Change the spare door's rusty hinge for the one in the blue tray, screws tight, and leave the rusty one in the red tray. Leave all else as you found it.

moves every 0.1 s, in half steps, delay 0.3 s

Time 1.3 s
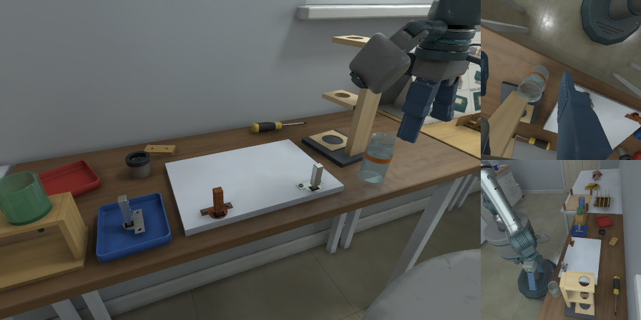C532 R578556357500600500413500450090e563413305

R484496467 B510486500
R484498467 B510486500
R487498468 B509487500
R489496471 B508488500
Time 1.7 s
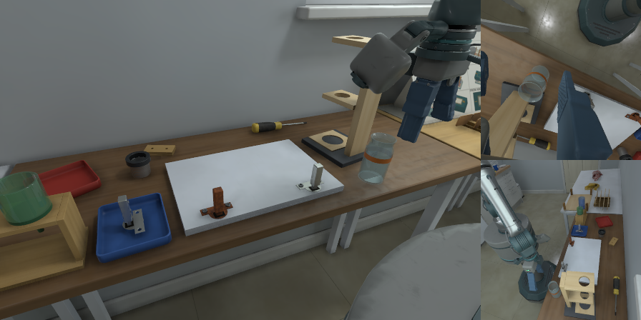C532 R578556358500600500413500450090e565411308

R487496473 B508489500
R489498476 B507489501
R490498480 B506491501
R494498483 B505492500
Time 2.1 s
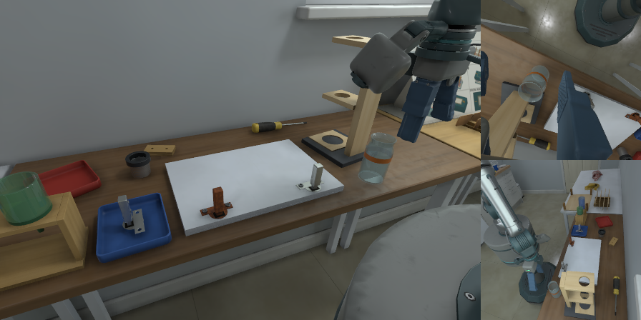C532 R579556358500600500413500450090e566409311

R494496483 B504494499
R495498489 B503496500
R496498493 B502498500
R497498495
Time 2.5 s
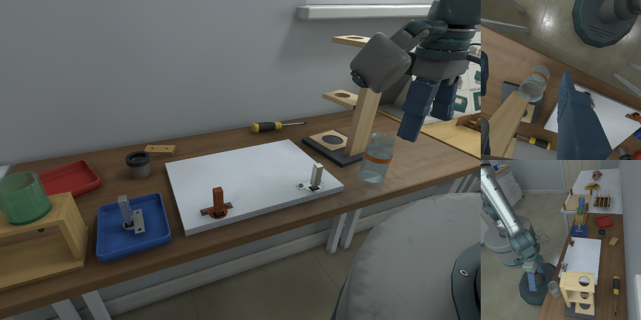C532 R579556358500600500413500450090e567408313

hold
hold
hold
hold
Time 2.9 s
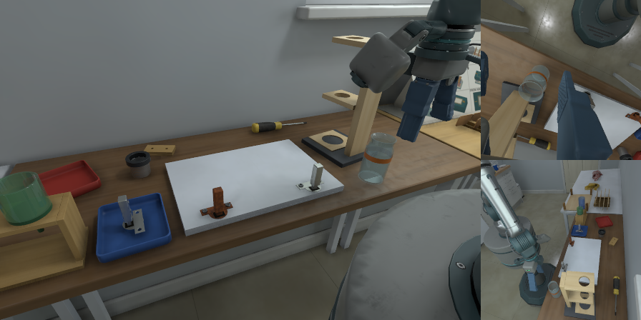C532 R579556358500600499413500450090e567408314

R499496498e497504495
Re496508490
Re495510484
Re494512483
Re494514480
Re492516477
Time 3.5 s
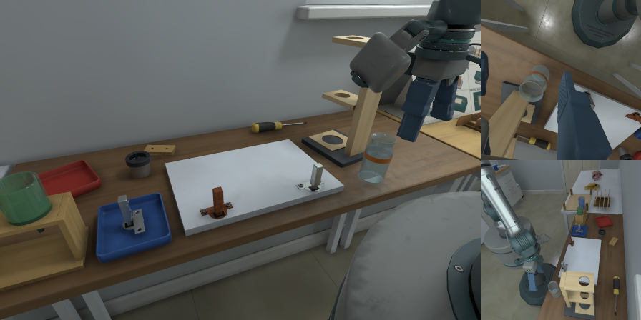C532 R579556358500600499413499450090e566409312

Re493520474
Re491522470
Re491524468
Re490528466
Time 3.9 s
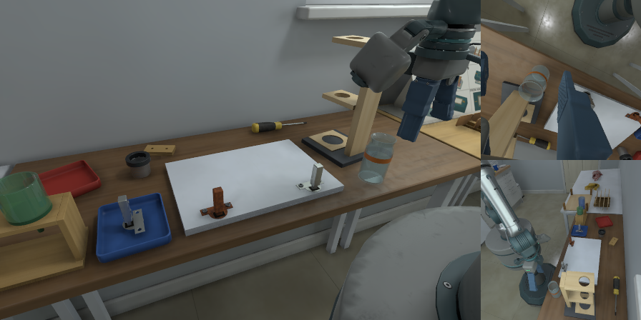C532 R579556358500600500413500450090e565412307

Re490530466
Re490532466
Re490532466
Re491534468
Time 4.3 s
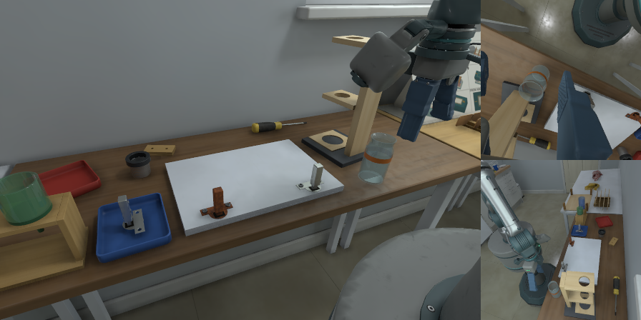C532 R579556358500600500413500450090e564416302

Re491534468
Re491536470
Re491536470
Re492536472
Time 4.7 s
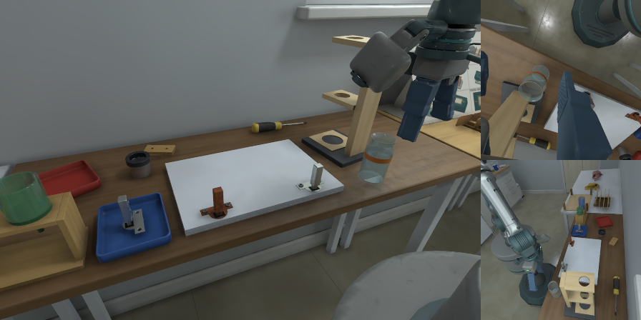C532 R579556358500600500413500450090e562422295

Re492536472
Re493538474
Re493540474
Re492538477
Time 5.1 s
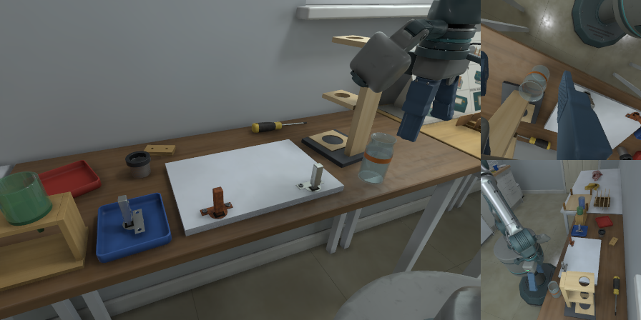C532 R579555358500600500413500450090e560431287

Re494534480
Re496528486
Re498522489
R501500497e497518492
